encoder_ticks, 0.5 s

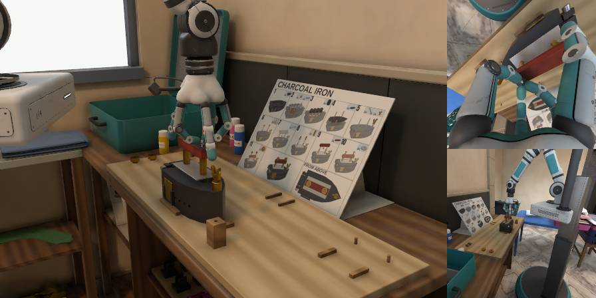R joints -18 19 130 -1 31 -7, 441 121 182, 1 0 -100, 91 42 1, 11, tips 0 -13 133, 93 -30 143, 8 11 133, -8 11 133, -97 -31 142. Torso joints 768. Base. Camera 398 -746 428, 10 95 -29, 99 -10 -1
1846,2261,3522,2040,2402,1972,11,0,-13,133,93,-30,143,8,11,133,-8,11,133,-97,-31,142,768,0,0,2048

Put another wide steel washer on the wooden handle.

1846,2275,3521,2040,2388,1973,0,0,-10,130,93,-30,143,6,8,130,-5,8,130,-102,-33,138,768,0,0,2048
